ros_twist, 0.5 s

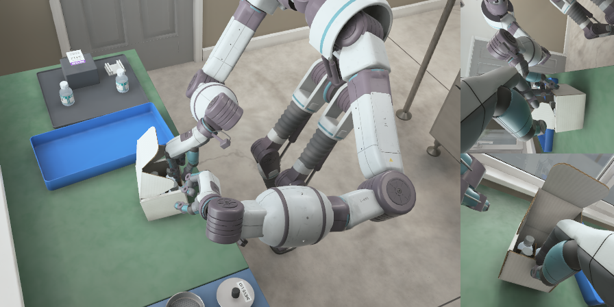R 618 190 109, 10 10 -99, 91 -42 5, 0, tips 21 48 153, 25 65 155, 9 56 79. L 675 332 202, 44 -58 -68, 66 72 -19, 16, tips 21 -33 153, 23 -83 154, 9 -54 93. Base. Camera 1002 1073 1234, -36 -58 -73, -87 48 5

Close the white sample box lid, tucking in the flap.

right_twist: {linear: {x: 0.031, y: -0.011, z: 0.029}, angular: {x: 0.08, y: 0.23, z: 0.00}}
right_gripper: {position: 0.000}
right_thumb: {thumb_x: 0.000, thumb_y: 0.000, thumb_z: 0.000}
right_index: {index_x: 0.000, index_y: 0.000, index_z: 0.000}
right_middle: {middle_x: 0.000, middle_y: 0.000, middle_z: 0.000}
left_twist: {linear: {x: 0.000, y: 0.000, z: 0.000}, angular: {x: 0.00, y: 0.00, z: 0.00}}
left_gripper: {position: 0.015}
left_thumb: {thumb_x: 0.000, thumb_y: 0.000, thumb_z: 0.000}
left_index: {index_x: 0.000, index_y: 0.000, index_z: 0.000}
left_middle: {middle_x: 0.000, middle_y: 0.000, middle_z: 0.000}
cmd_vel: {linear: {x: 0.000, y: 0.000}, angular: {z: 0.000}}
